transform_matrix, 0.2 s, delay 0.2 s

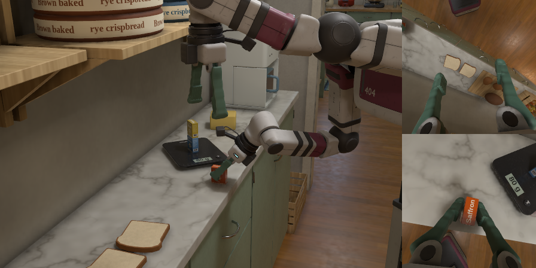R 330 -403 914, 46 -46 -76, -71 -70 0, 21. L 525 -53 1242, 0 0 -100, 0 100 0, 100. Camera 894 753 1505, -38 -86 -34, -91 41 -2
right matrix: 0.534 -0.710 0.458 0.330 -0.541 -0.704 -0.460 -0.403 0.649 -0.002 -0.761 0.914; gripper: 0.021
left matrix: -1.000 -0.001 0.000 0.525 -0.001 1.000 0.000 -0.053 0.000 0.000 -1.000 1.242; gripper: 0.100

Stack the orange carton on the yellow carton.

right matrix: 0.535 -0.709 0.459 0.330 -0.540 -0.705 -0.460 -0.403 0.650 -0.002 -0.760 0.933; gripper: 0.018
